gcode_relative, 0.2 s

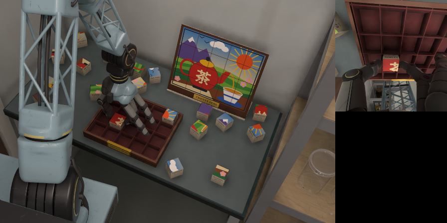R 522 10 71, -14 -1 -99, -16 -99 3, 44, tips 0 -36 176, 30 115 165, 0 31 178, -30 119 162. Base. Camera -281 -322 1242, 60 12 -79, 27 -96 6

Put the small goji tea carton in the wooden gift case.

G91 G1 X1.1 Y1.8 Z17.6 A0.0 B0.0 C0.5 S55.2
M100 (thumb) 0.0 -5.6 0.0
M100 (index) 0.0 3.5 -1.7
M100 (middle) 0.0 6.4 0.0
M100 (ring) 0.0 1.5 -1.8
